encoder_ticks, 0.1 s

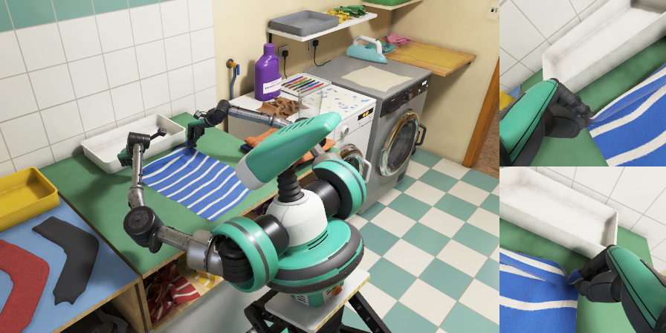R joints 118 34 -89 66 84 -57 42, 760 -135 917, 5 29 -95, 100 -1 5, 0, tips 18 47 123, 26 53 126, 5 41 121, -10 43 56, -22 42 51. L joints 105 26 -65 66 58 -74 37, 758 125 918, 5 -11 -99, -100 1 -6, 0, tips 14 -43 124, 25 -49 125, 6 -49 125, -10 -43 56, -22 -42 51. Torso joints 107. Base. Camera -461 728 1791, 60 -58 -55, -70 -72 0
3386,2431,1036,2803,2998,1403,2520,0,18,47,123,26,53,126,5,41,121,-10,43,56,-22,42,51,3245,2341,1313,2794,2702,1206,2473,0,14,-43,124,25,-49,125,6,-49,125,-10,-43,56,-22,-42,51,107,0,0,2048

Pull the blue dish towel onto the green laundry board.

3388,2434,1036,2809,2996,1402,2523,0,22,87,97,16,26,113,3,27,111,-11,43,55,-21,41,51,3244,2344,1313,2801,2702,1204,2475,0,22,-85,96,16,-27,113,4,-29,112,-10,-43,55,-21,-41,52,107,13,0,2048
